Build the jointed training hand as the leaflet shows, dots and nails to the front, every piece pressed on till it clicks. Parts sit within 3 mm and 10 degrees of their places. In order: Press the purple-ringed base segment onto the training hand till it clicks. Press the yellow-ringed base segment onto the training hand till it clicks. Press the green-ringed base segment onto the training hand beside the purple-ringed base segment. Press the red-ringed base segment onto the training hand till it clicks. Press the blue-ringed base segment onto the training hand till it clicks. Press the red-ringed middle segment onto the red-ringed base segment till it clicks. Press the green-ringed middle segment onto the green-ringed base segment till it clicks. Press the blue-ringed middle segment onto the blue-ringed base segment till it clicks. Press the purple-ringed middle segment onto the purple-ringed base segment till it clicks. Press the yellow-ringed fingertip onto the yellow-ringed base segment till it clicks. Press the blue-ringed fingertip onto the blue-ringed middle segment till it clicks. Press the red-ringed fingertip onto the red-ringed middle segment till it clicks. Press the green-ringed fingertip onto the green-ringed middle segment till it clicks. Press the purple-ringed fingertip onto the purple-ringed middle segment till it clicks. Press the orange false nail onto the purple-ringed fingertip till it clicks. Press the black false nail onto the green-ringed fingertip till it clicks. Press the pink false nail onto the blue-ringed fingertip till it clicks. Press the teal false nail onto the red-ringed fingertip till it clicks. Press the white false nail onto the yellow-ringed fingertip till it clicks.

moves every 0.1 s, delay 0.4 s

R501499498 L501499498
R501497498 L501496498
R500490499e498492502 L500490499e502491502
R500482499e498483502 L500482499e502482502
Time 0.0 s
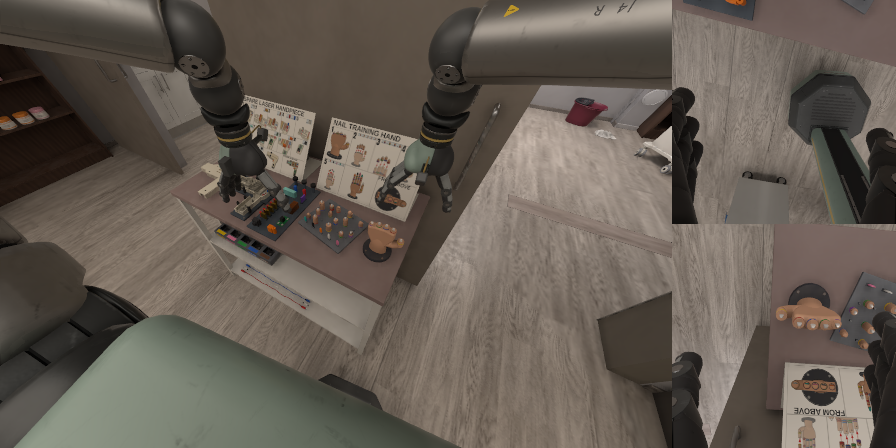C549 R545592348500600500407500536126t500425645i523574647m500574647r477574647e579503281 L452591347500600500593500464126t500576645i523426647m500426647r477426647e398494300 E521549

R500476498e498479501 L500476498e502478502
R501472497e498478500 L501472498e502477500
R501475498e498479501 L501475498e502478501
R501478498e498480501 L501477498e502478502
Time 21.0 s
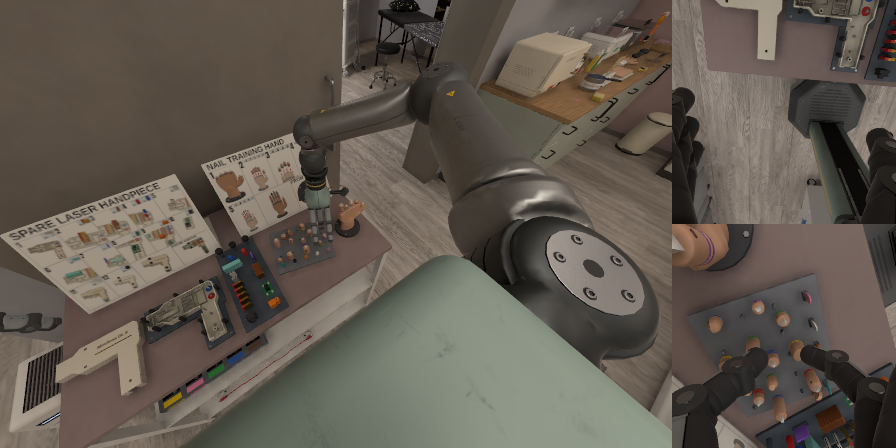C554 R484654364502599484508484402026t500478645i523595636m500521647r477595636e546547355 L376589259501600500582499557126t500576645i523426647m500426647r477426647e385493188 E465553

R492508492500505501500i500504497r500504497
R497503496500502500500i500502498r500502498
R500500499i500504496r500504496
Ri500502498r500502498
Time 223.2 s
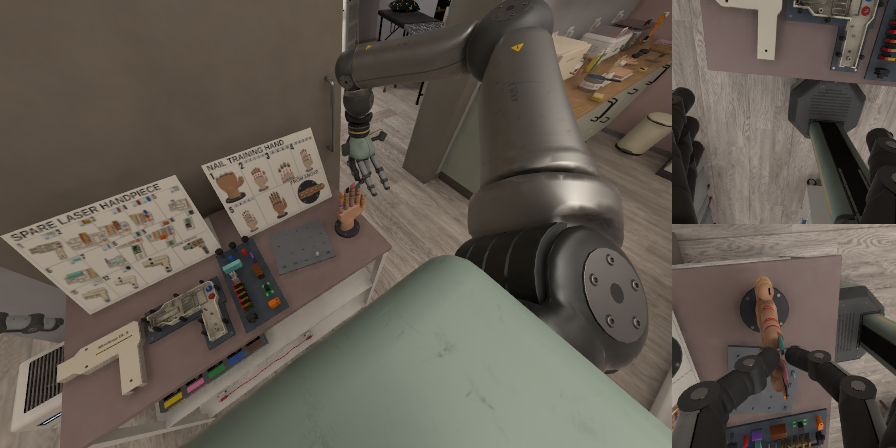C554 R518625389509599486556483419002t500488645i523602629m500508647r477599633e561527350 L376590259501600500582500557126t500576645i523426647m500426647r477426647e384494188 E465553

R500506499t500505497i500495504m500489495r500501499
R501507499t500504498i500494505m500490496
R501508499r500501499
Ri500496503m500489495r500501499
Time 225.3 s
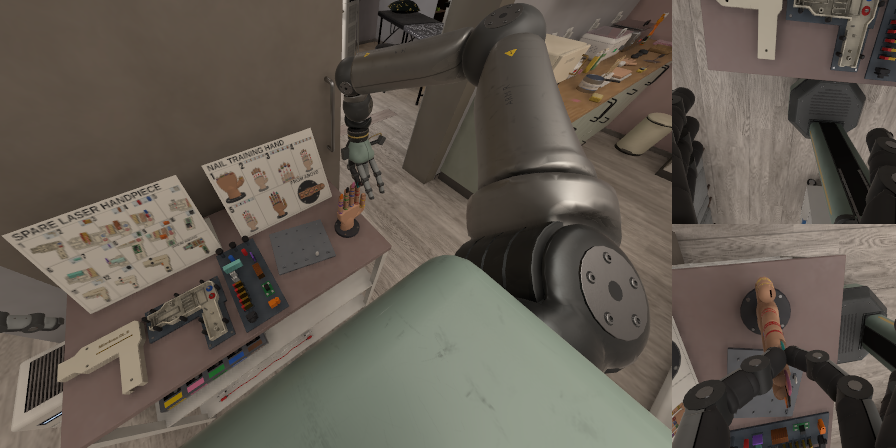C553 R518628390509599487556484418000t500493643i523586641m500507647r477592638e561529351 L376590260501600500582499557126t500576645i523426647m500426647r477426647e383494189 E465553

R501500500t500513493m500475486r500496503
R501501499t500505498i500501500m500491496r500499501
R501504499t500500499m500501500r500502499
R501502498t500499500
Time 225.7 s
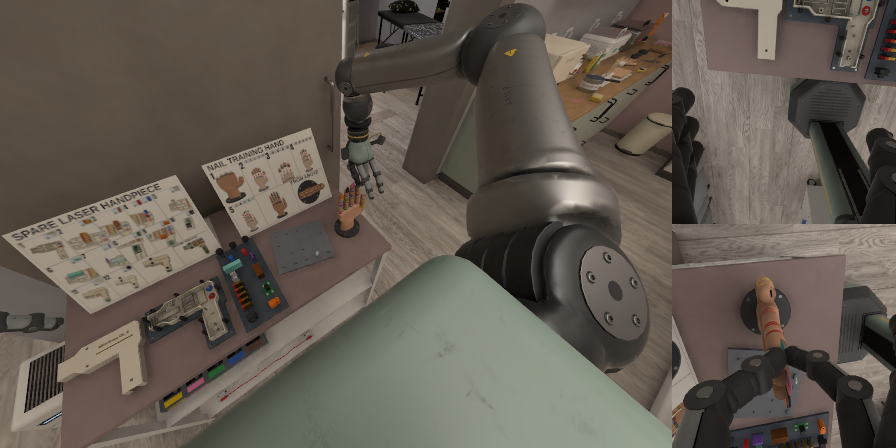C553 R518628390509599486556484418000t500493643i523583643m500507647r477591638e560529351 L376590260501600500582499557126t500576645i523426647m500426647r477426647e383494189 E465553

R501500498
Rt500498501m500499500
Rt500496500m500502499
Rt500492501i500506496m500506499r500502498
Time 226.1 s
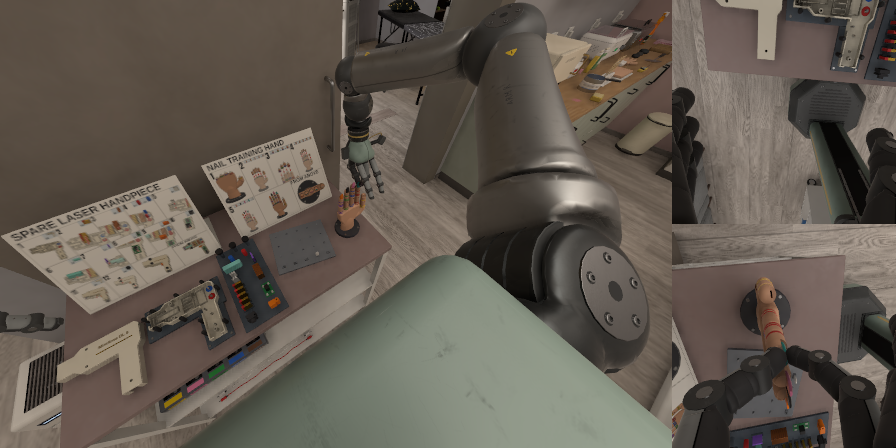C554 R518628389509599486556484419000t500493643i523584643m500509647r477590639e561529351 L376590259501600500582500557126t500576645i523426647m500426647r477426647e384494188 E465553

Rt500490501i500511493m500506499r500504497
Rt500491502i500514490m500504500r500511491
Rt500497501i500512491
Rt500500501i500509493
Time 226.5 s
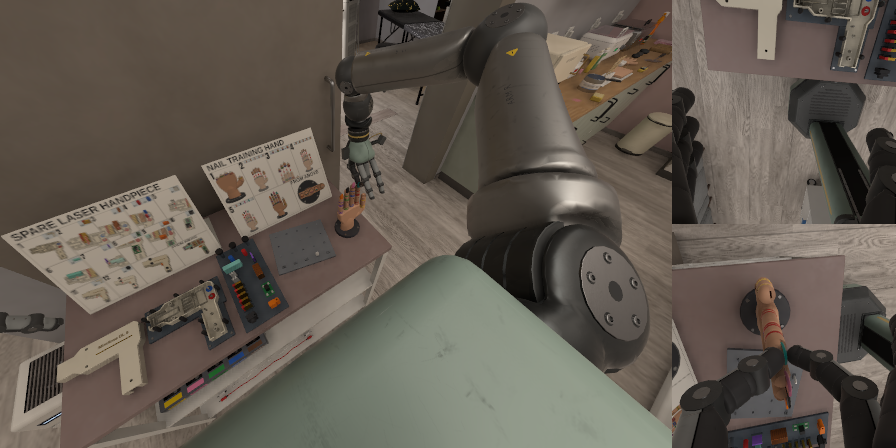C554 R518628389509599486556483419002t500490643i523584643m500510647r477590639e561529350 L376590259501600500582500557126t500576645i523426647m500426647r477426647e384494188 E465553

Rt500502500
R500495499m500499500r500506495
R500488499t500501500i500501499r500506495
R498479496r500506494
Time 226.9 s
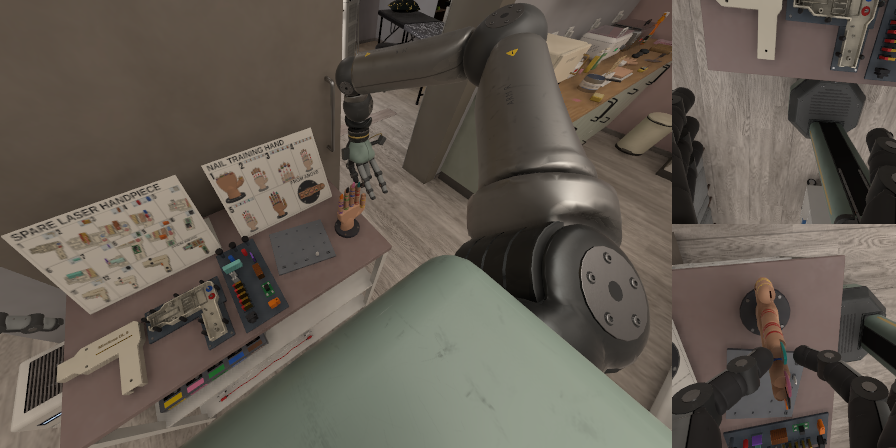C554 R518629389509599486556483419015t500482645i523598633m500515646r477595635e561529350 L376590259501600500582500557126t500576645i523426647m500426647r477426647e384494188 E465553

R494469491r500503497
R486474482500502499500r500502498
R475493471500503499500i500502498
R468510464500504500500t500499500m500501500
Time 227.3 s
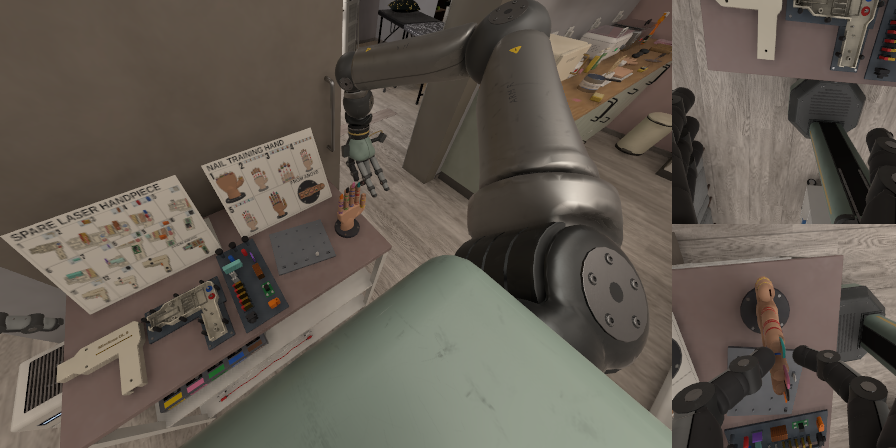C554 R518625389509599486556484419013t500484645i523602630m500514646r477600631e561528350 L376590259501600500582500557126t500576645i523426647m500426647r477426647e384494188 E465553

R467520464500504500500r500504497e486507505
R468524465500504500500e481509506
R468526464500505500500r500502498e480511506
R470526466500505501500
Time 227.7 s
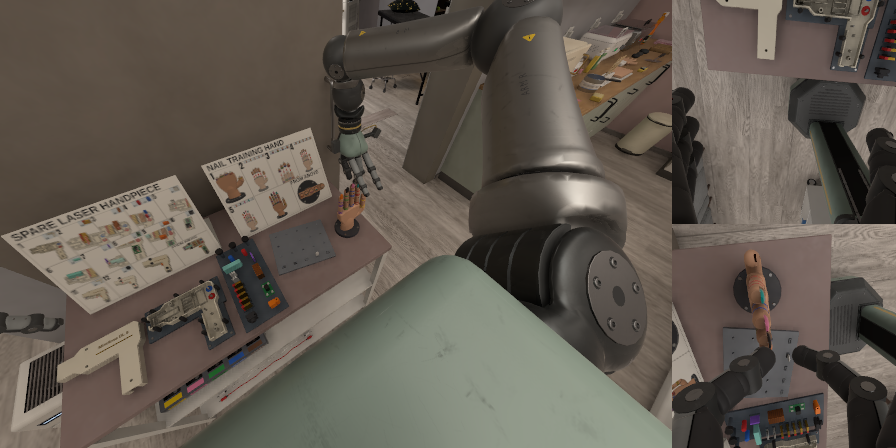C553 R510619380509599486553484417013t500484645i523601631m500514646r477600631e561524349 L376590259501600500582500557126t500576645i523426647m500426647r477426647e383494188 E465553

R471529467500505501500
R476534471500505501500
R480542476500505500500
R486547484500504500500
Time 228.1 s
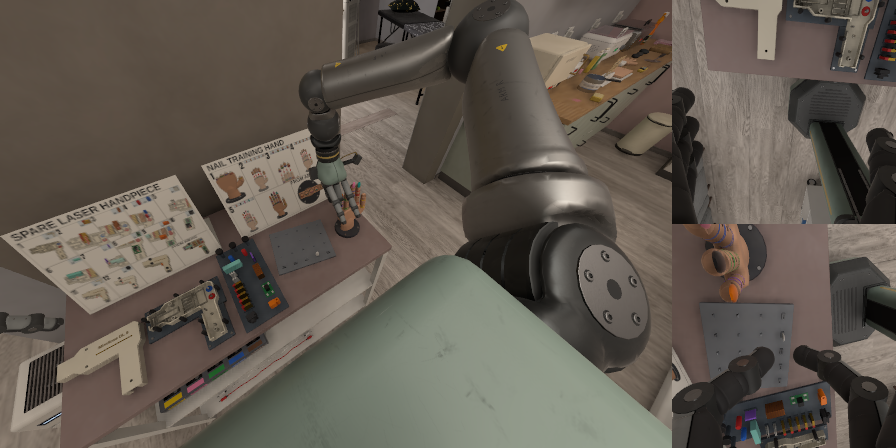C554 R495630364509599486547484413014t500483645i523601631m500515646r477603629e555527351 L376590259501600500582500557126t500576645i523426647m500426647r477426647e384494188 E465553

R491550489500504501500e480528503
R495546493500503501500
R498539496500502501500
R500530497
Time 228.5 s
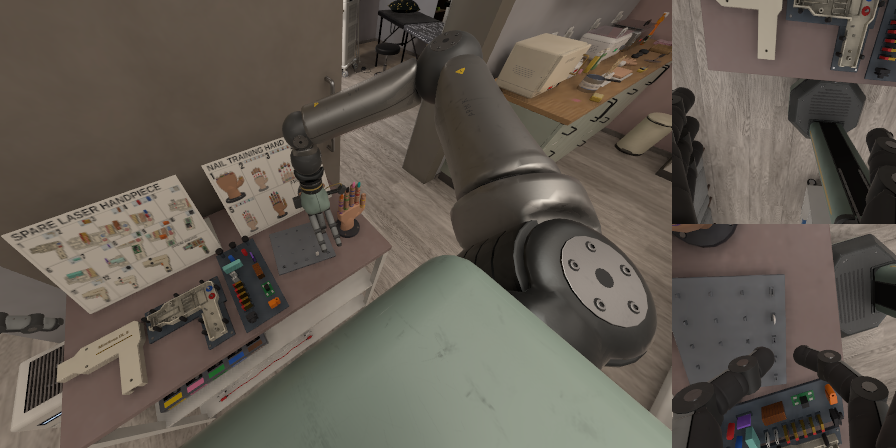C553 R485646353508599485540484410014t500483645i523601631m500515646r477603629e545537354 L376590259501600500582500557126t500576645i523426647m500426647r477426647e384494188 E465553

R501520498501501501500
R501511500
R502504500
hold
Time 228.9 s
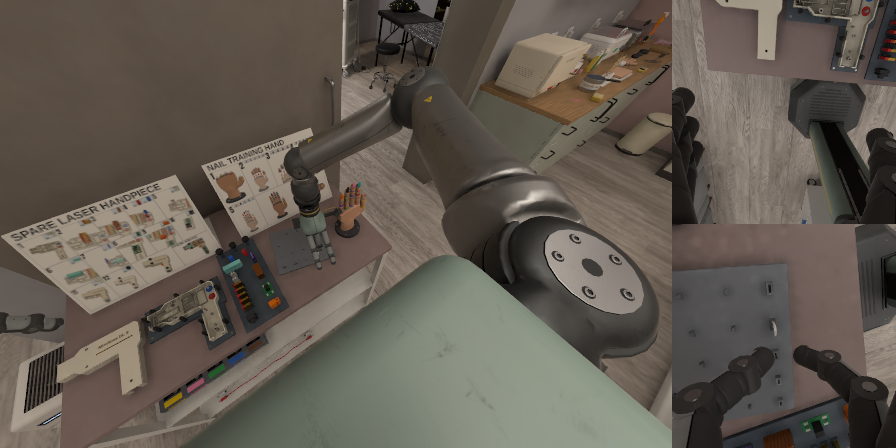C554 R483665350507599485537483408014t500483645i523601631m500515646r477603629e538548355 L376590259501600500582499557126t500576645i523426647m500426647r477426647e384494188 E465553

hold
hold
hold
R500504500
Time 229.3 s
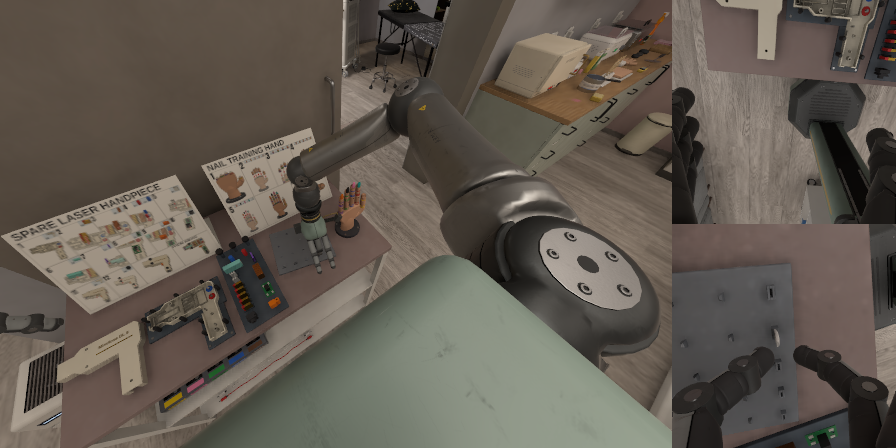C554 R483670350506599485536484408014t500483645i523601631m500515646r477603629e537552355 L376590259501600500582499557126t500576645i523426647m500426647r477426647e384494188 E465553

R499509500
R500512500
R500512500
R501509500
R501506499
R501503499
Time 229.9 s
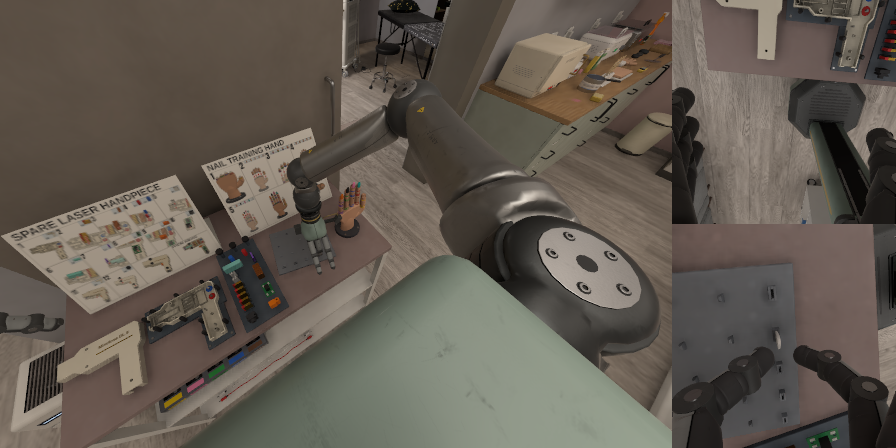C554 R482672350506599485536484408014t500483645i523601631m500515646r477603629e536554355 L376590259501600500582499557126t500576645i523426647m500426647r477426647e384494188 E465553

hold
hold
Rt500503500i500502498m500497500
Rt500505500m500496500
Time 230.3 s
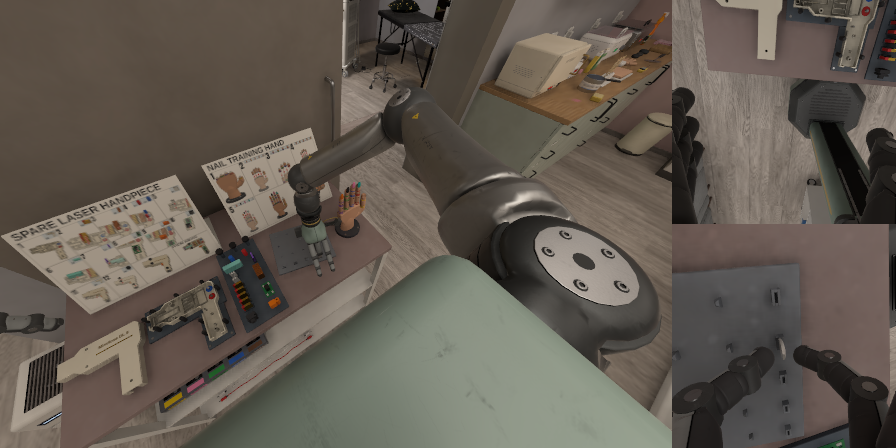C554 R482676350506599485536484408014t500483645i523601631m500515646r477603629e535556355 L376590259501600500582499557126t500576645i523426647m500426647r477426647e384494188 E465553

Rm500496500
Rt500505500i500502498m500496500
Rt500505500m500496500
Rt500505500m500496500
Rt500505500m500496500
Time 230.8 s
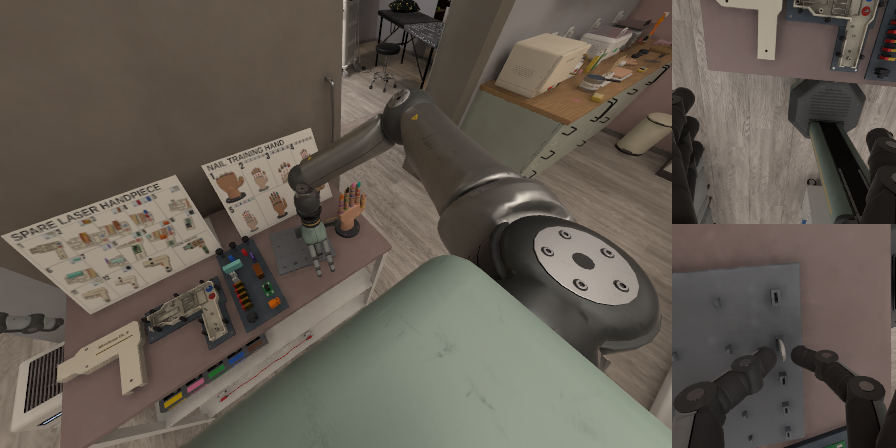C554 R482677350506599485536484408009t500486645i523601631m500512646r477603629e535557355 L376590259501600500582499557126t500576645i523426647m500426647r477426647e384494188 E465553

Rt500501500m500499500
Rt500504498i500501499m500493497r500498502
Rt500508495i500498501m500485492r500494505
Rt500512494i500495504m500481490
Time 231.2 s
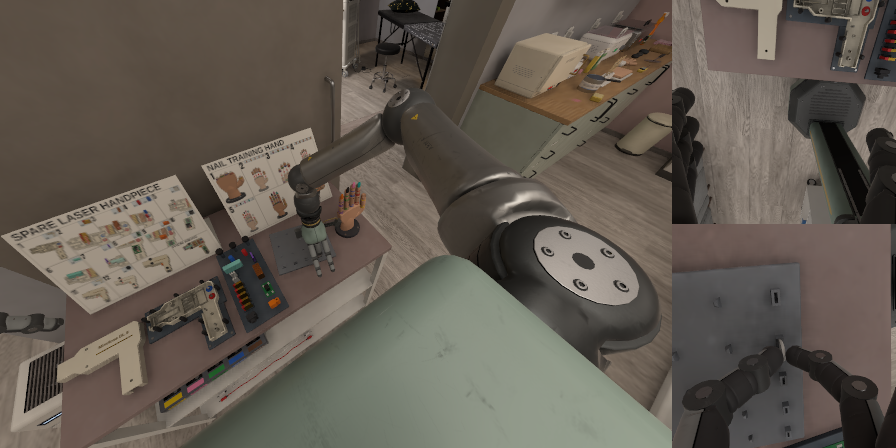C554 R482677350506599486536484408000t500491645i523600631m500509647r477603629e535557355 L376590259501600500582499557126t500576645i523426647m500426647r477426647e384494188 E465553

Ri500494505r500494505
R501495499i500495503r500494505
R501488499i500497502r500494505
R501477500i500498502r500493505
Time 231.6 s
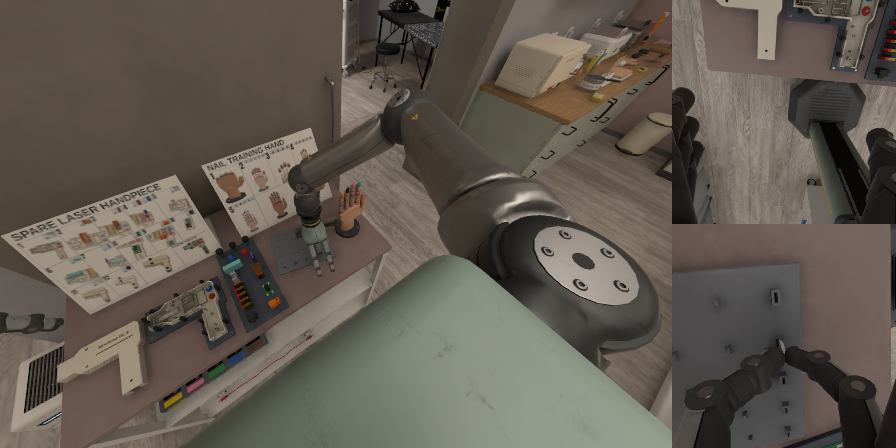C554 R482676350506599485536484408000t500492644i523597634m500507646r477600632e535557355 L376590259501600500582499557126t500576645i523426647m500426647r477426647e384494188 E465553

R501464499i500494503
R500453499i500496502e508470500
R500446499i500499500r500497502
R502444501
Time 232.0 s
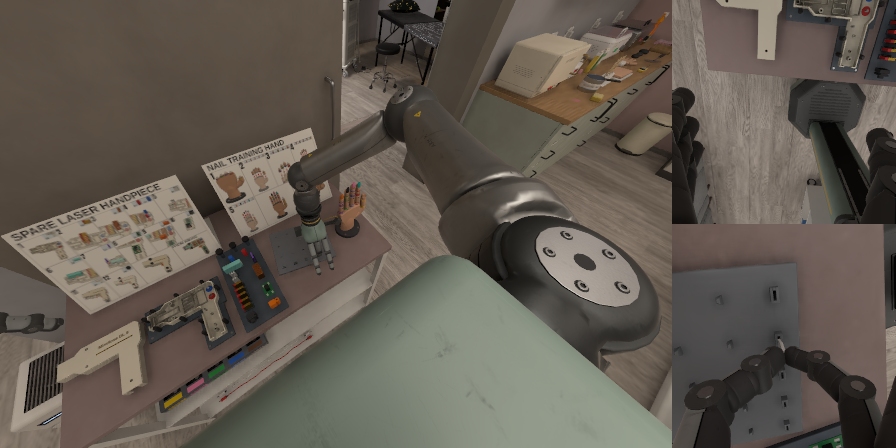C554 R482673350506599486536484408000t500492644i523591639m500507646r477593637e535555355 L376590259501600500582499557126t500576645i523426647m500426647r477426647e384494188 E465553

R504445502499499500500
R509448507499498500500
R516450515500497499500
R524459522500496499500e519476493
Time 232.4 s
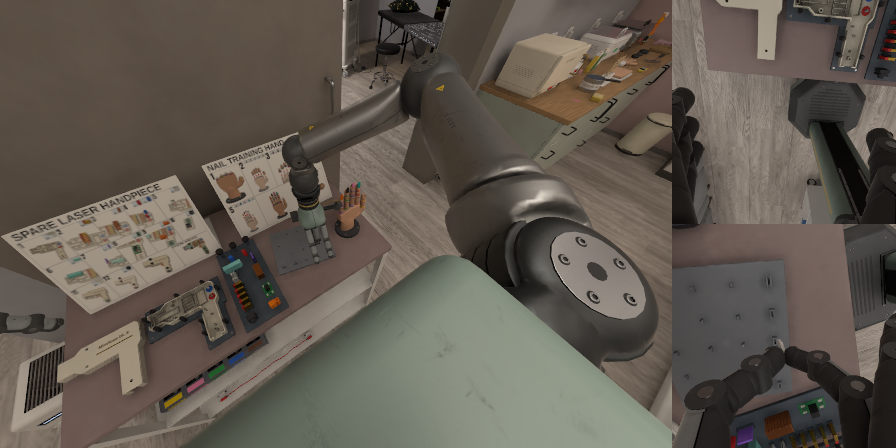C554 R482652351506599486536485408000t500492644i523583644m500507646r477588641e540543355 L376590259501600500582499557126t500576645i523426647m500426647r477426647e384494188 E465553

R531469529499496500500e521481493
R535477534499496500500
R537481536500495500500
R537483536500495499500
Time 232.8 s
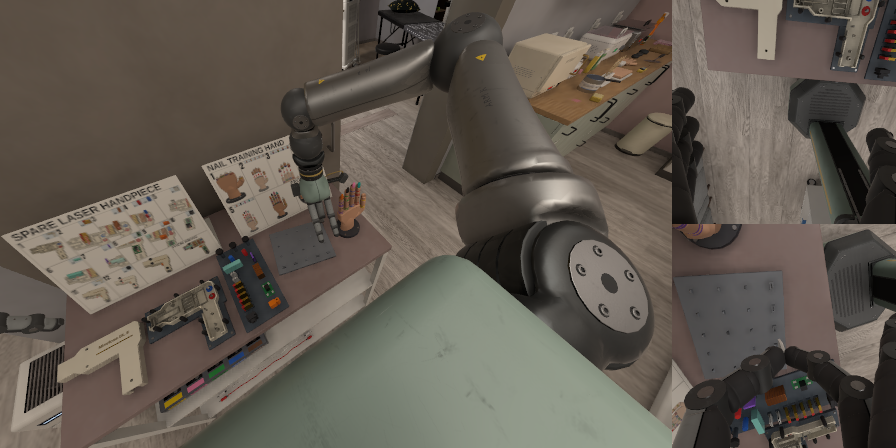C554 R487630356506599486540485409000t500492644i523583644m500507646r477587641e549531353 L376590259501600500582499557126t500576645i523426647m500426647r477426647e384494188 E465553

R538483537500496499500
R537486536501496500500
R538491536501495500500
R534505533500495499500e498500500
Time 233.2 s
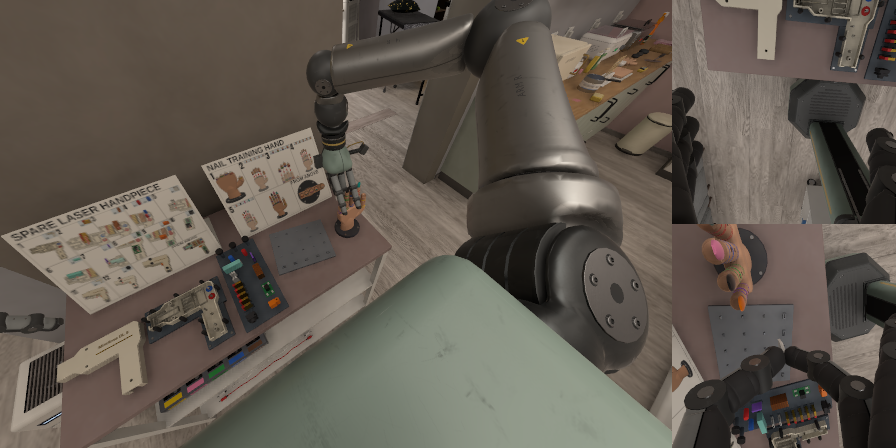C554 R502620371507599486546484413000t500492644i523583644m500507646r477587641e559525350 L376590259501600500582499557126t500576645i523426647m500426647r477426647e384494188 E465553

R526524525500496499500
R517537517501497499500
R508539507501498500500
R502532501501498500500
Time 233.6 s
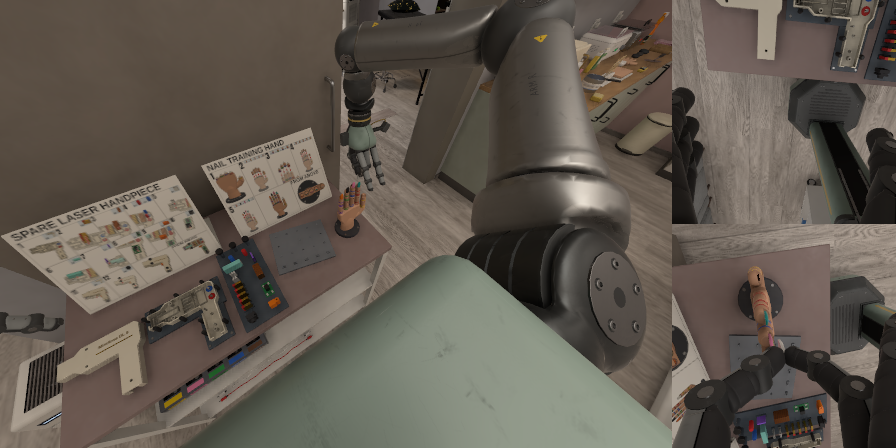C554 R519615387508599486552484416000t500492644i523583644m500507646r477587641e565524348 L376590259501600500582499557126t500576645i523426647m500426647r477426647e384494188 E465553

R501521498
R500510498
R500503498
hold
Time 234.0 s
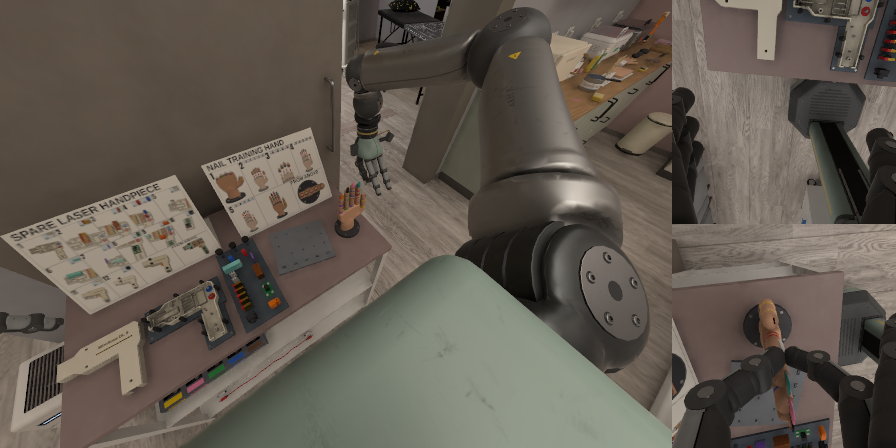C554 R525631393509599486555483418000t500492644i523583644m500507646r477587641e563530350 L376590259501600500582500557126t500576645i523426647m500426647r477426647e384494188 E465553

hold
hold
R501502498500499500500
R501505498
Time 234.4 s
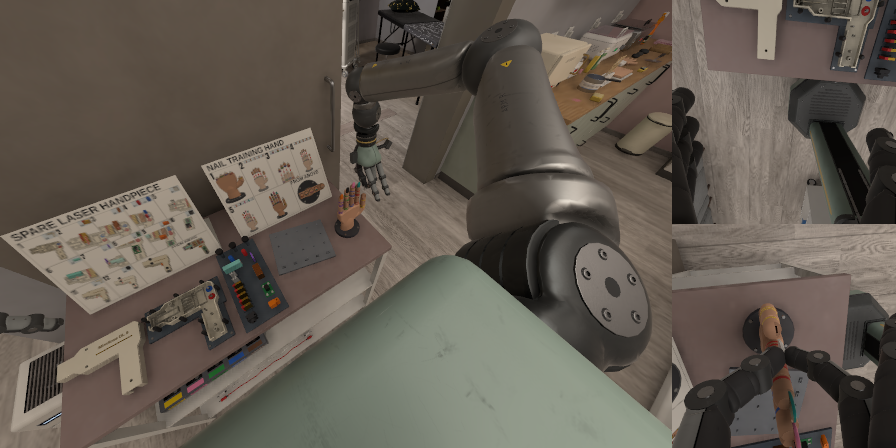C554 R525635393509599487556484419000t500492644i523583644m500507646r477587641e563533351 L376590259501600500582500557126t500576645i523426647m500426647r477426647e384494188 E465553

R501506497500498500500
R501506497
R501507498
R501508499
R500506499e498509502
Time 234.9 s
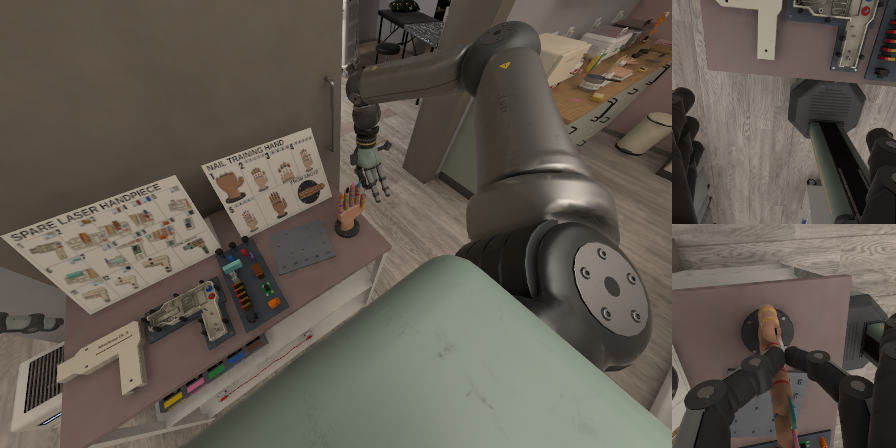C554 R525637393509599487557484419000t500492644i523583644m500507646r477587641e563533351 L376590259501600500582500557126t500576645i523426647m500426647r477426647e384494188 E465553

R500504499e499509502
R500503500
R499502500
R499502500
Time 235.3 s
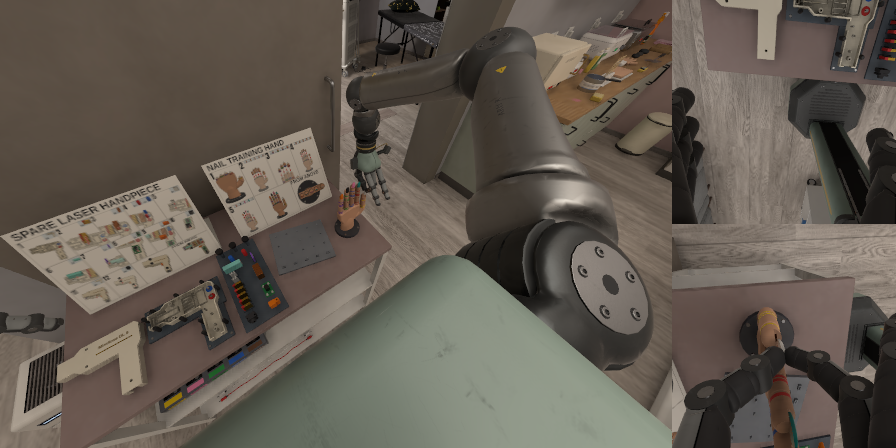C554 R525640393509599487558484420000t500492644i523583644m500507646r477587641e562535352 L376590259501600500582500557126t500576645i523426647m500426647r477426647e384494188 E465553

R500502499
R501502499
R501502499
R500501499
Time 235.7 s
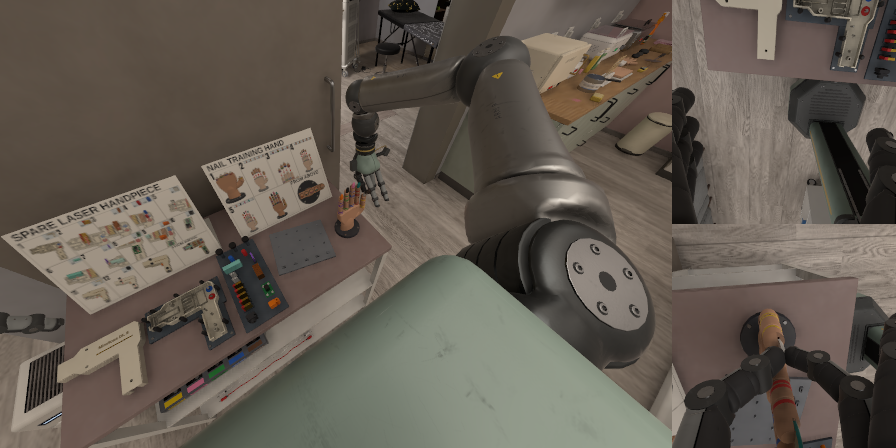C554 R525642393509599487558484420000t500492644i523583644m500507646r477587641e562538352 L376590259501600500582500557126t500576645i523426647m500426647r477426647e383494188 E465553

R500500499
hold
hold
Rt500506497i500503498m500491496
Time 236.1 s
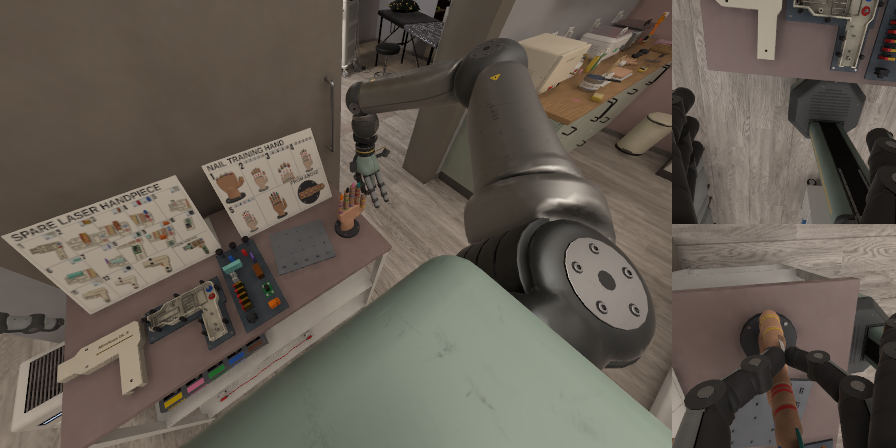C554 R525644393509599487558484420000t500492644i523583644m500507646r477587641e562538352 L376590259501600500582500557126t500576645i523426647m500426647r477426647e383494188 E465553

Rt500501500i500501500m500499500
Rt500499500m500501500
Rt500499500
Rm500500499
Rt500498500m500501500r500501499
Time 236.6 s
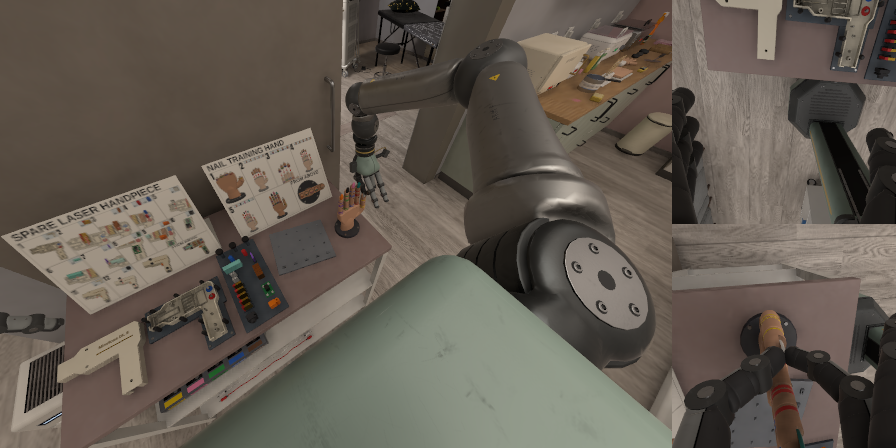C554 R525644393509599487558484420000t500492644i523583644m500507646r477587641e562539352 L376590259501600500582500557126t500576645i523426647m500426647r477426647e383494188 E465553

Rt500494500i500504497m500505500r500504498
hold
Ri500509495m500503500r500507495
Ri500511492r500509493
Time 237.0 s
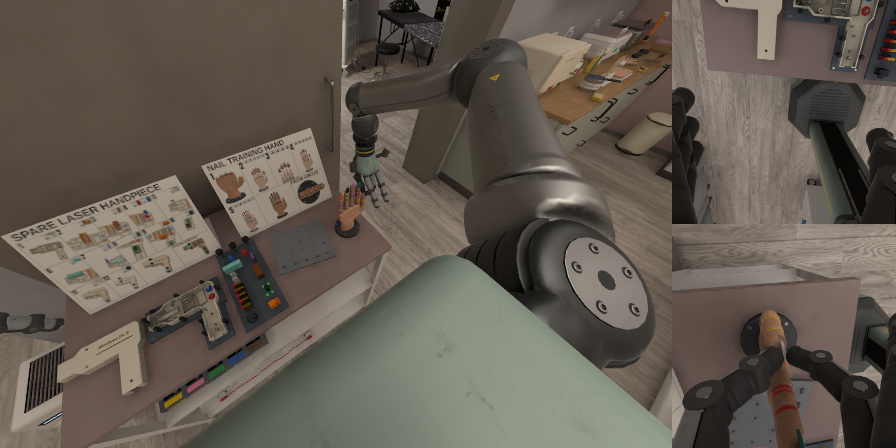C554 R525644393509599487558484420001t500491645i523584643m500509646r477587641e562538352 L376590259501600500582500557126t500576645i523426647m500426647r477426647e383494188 E465553

Ri500512491r500509493
Ri500510492r500508494
R500498499i500507495r500506495
R500496499i500504497
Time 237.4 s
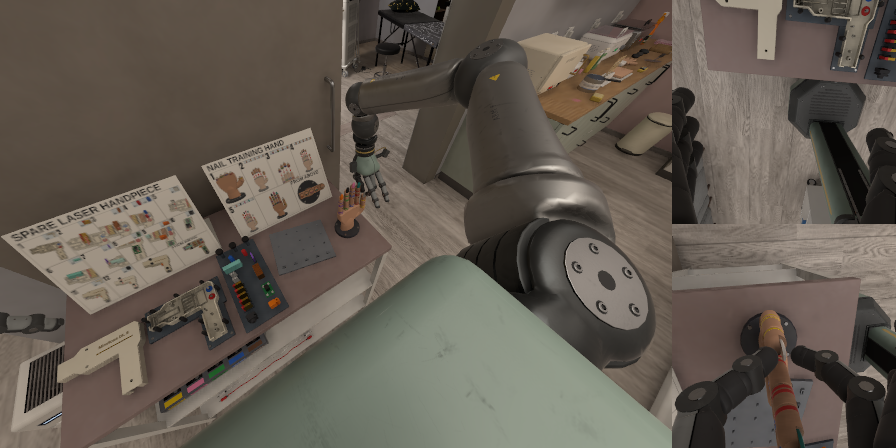C554 R525644393509599487558484420010t500486645i523588640m500513646r477591639e562538352 L376590259501600500582500557126t500576645i523426647m500426647r477426647e383494188 E465553

R500495499i500502498
R500495499m500501500
R501495498
hold
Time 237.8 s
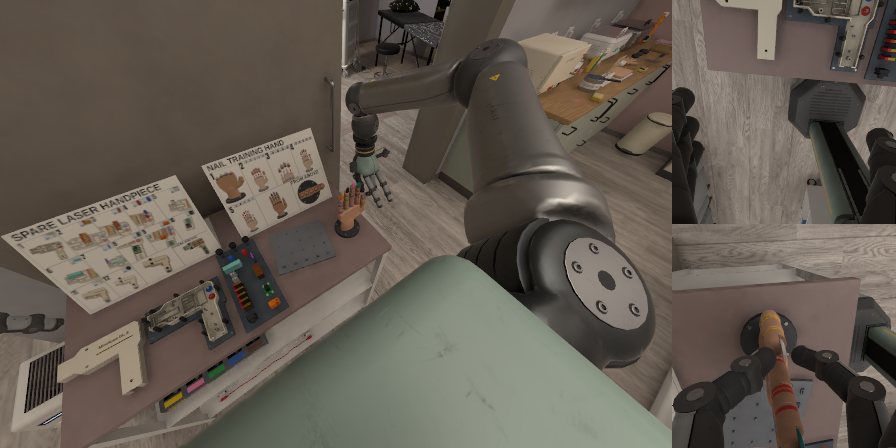C554 R525643393509599487558484420011t500485645i523600631m500513646r477601631e562538352 L376590259501600500582500557126t500576645i523426647m500426647r477426647e383494188 E465553

hold
R500500499t500501500m500499500
Rt500505500m500496500
R500499499
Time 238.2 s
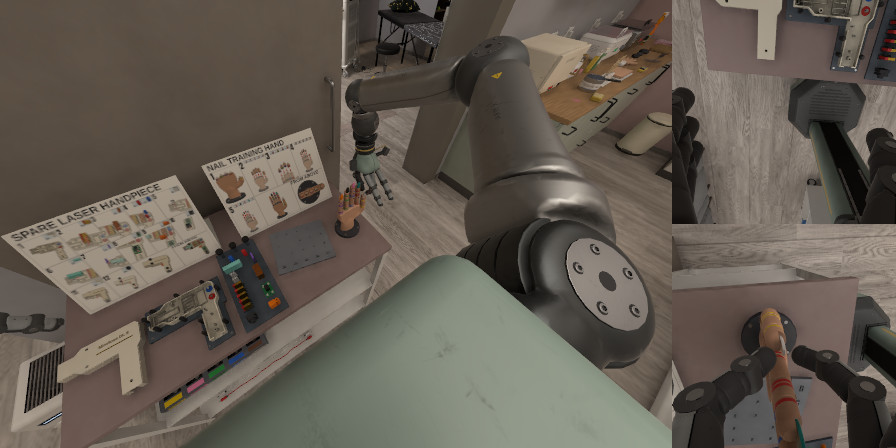C554 R525642393509599487558484420011t500485645i523602629m500514646r477602629e562538352 L376590259501600500582500557126t500576645i523426647m500426647r477426647e383494188 E465553

Rt500505500m500496500
Rt500505500m500496500
Rt500505500m500496500
Rm500496500
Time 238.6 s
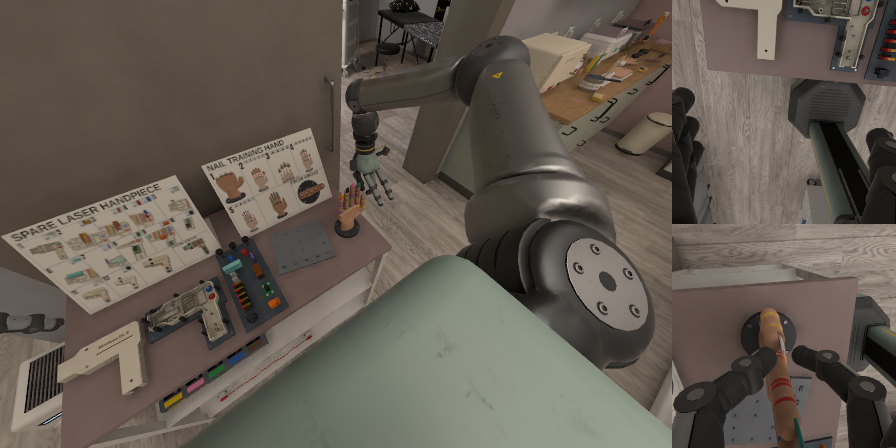C554 R525642393509599487558484420010t500486645i523602629m500513646r477602629e562538352 L376590259501600500582500557126t500576645i523426647m500426647r477426647e383494188 E465553

R501503499t500501500m500498500
R501506499t500506497i500499501m500491496r500499501
R500507499t500510495i500497503m500486493r500495504
R500507499t500508496i500496504m500488494r500494505
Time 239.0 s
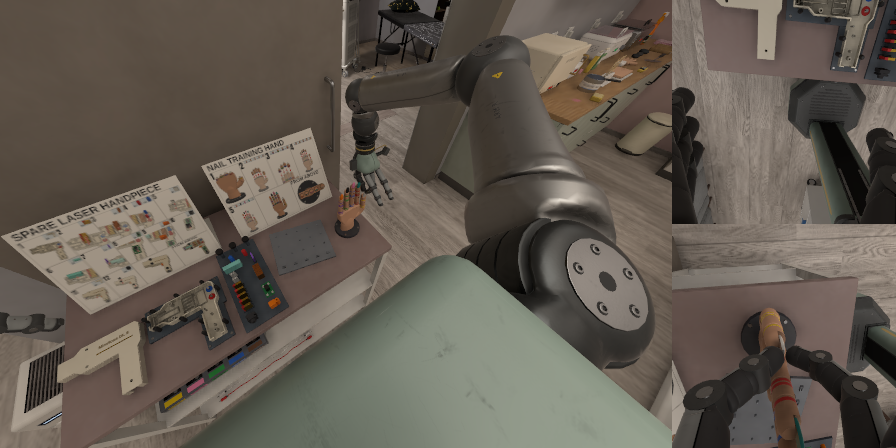C554 R525642393509599487558484420000t500492645i523602629m500508646r477602629e562538352 L376590259501600500582500557126t500576645i523426647m500426647r477426647e383494188 E465553

R501507499t500507497i500494505m500488495r500494505
R501507499t500507497i500494505m500485494r500494505
Rt500508497i500495504m500483493
Ri500495503m500482492r500497502
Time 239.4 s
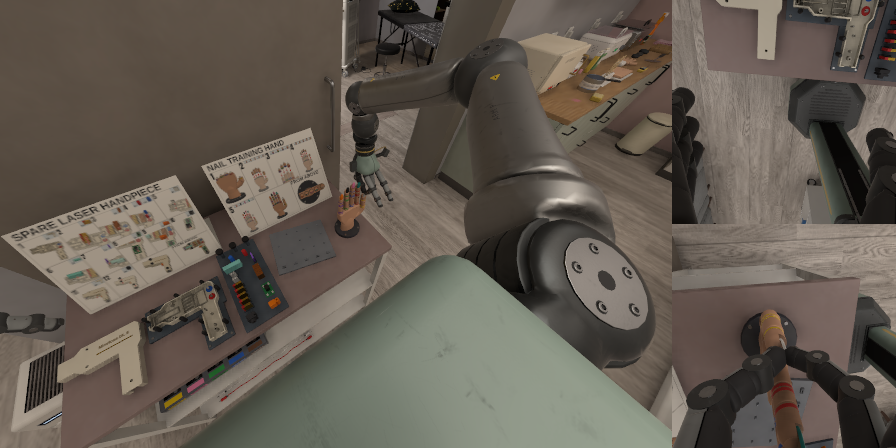C554 R525643394509599487558484420000t500494644i523601630m500506646r477601631e562539353 L376590259501600500582500557126t500576645i523426647m500426647r477426647e383494188 E465553

Rt500509496m500480491r500499500
Rt500510496i500497502m500479490
Rt500508497i500497502m500483493r500499501
R502504499t500503499i500500501m500494498r500500501
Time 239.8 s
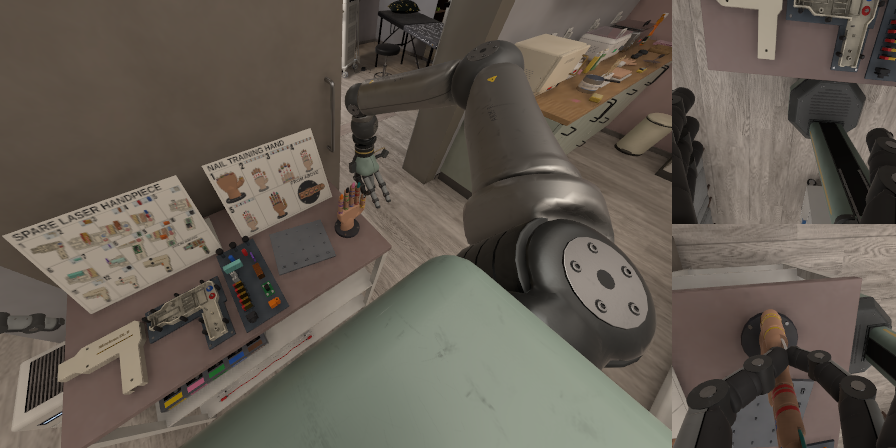C553 R525644394509599487558484420000t500495643i523595635m500508646r477594636e561539353 L376590260501600500582499557126t500576645i523426647m500426647r477426647e383494189 E465553

R502502499t500499500i500501499m500499500
R501501499m500501500
R501500499t500499500i500503498r500501499
Rt500499500i500503497r500501499
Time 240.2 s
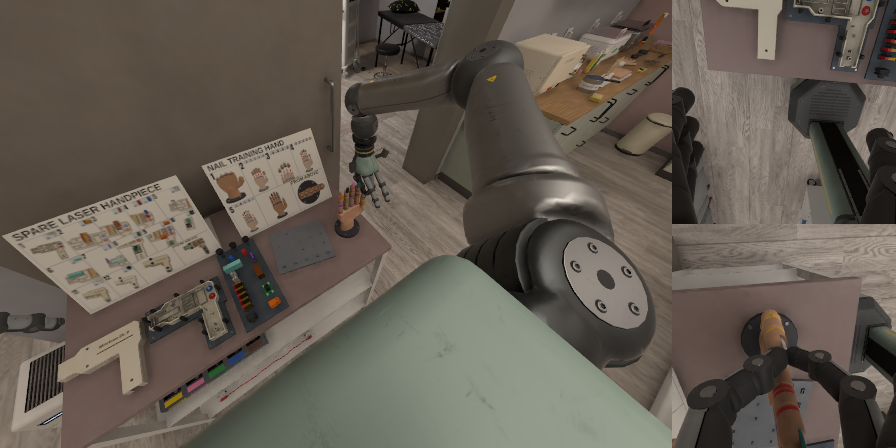C553 R525644394509599487558484420000t500495644i523591638m500508646r477593637e561539353 L376590260501600500582499557126t500576645i523426647m500426647r477426647e383494189 E465553

R501499498t500497500i500504497m500502500
Rt500492500i500506495m500505499r500505496
Rt500490501m500506500r500508494
Rt500492501m500503500r500507494
